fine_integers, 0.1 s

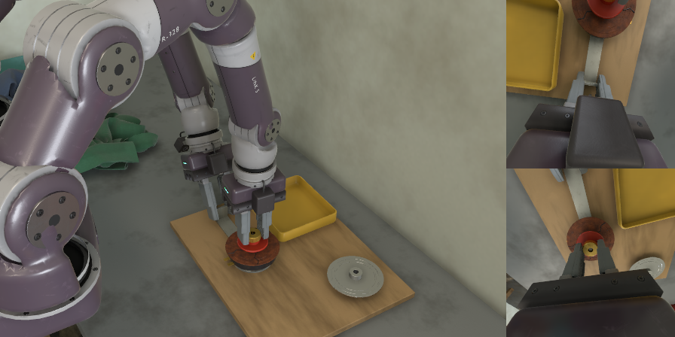R 423 -46 77, 0 1 -100, 100 -9 0, 27. L 426 76 35, -2 -47 -88, -100 2 1, 26. Base. Camera 17 -720 786, 42 69 -59, 86 -51 1
42307,-4635,7697,-23208,-21099,-72,2669,42605,7645,3495,19262,-19627,4701,2564,0,0,0

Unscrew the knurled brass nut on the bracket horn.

42305,-4632,7706,-18466,-25440,-15,1,42585,7661,3501,19248,-19620,4679,29,3,9,1
